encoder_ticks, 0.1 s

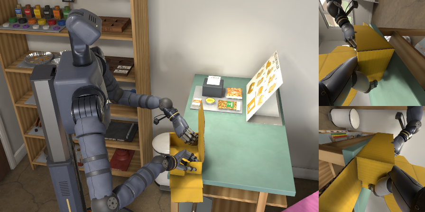R joints 6 47 -44 116 7 -25 -35, 482 -147 875, 82 -10 -56, 12 99 1, 0, tips 11 39 124, 22 51 126, 4 51 123, -12 50 120, -28 50 110. L joints 14 27 -36 104 50 -44 -84, 517 53 877, 73 -12 -67, 16 99 0, 18, tips 15 -30 124, 21 -63 125, 4 -63 125, -12 -63 121, -28 -66 109. Torso joints 775. Base. Camera 208 -1281 1951, 9 84 -54, 99 -12 -2
2113,2580,1546,3366,2133,1768,1654,0,11,39,124,22,51,126,4,51,123,-12,50,120,-28,50,110,2207,2354,1638,3236,2615,1544,1090,18,15,-30,124,21,-63,125,4,-63,125,-12,-63,121,-28,-66,109,775,0,0,2048

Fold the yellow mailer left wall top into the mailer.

2100,2570,1548,3336,2116,1802,1650,1,20,76,103,18,26,114,5,43,120,-12,48,119,-26,47,109,2196,2374,1652,3312,2594,1503,1141,30,15,-24,124,21,-69,125,4,-69,125,-12,-70,121,-28,-72,109,774,0,0,2048
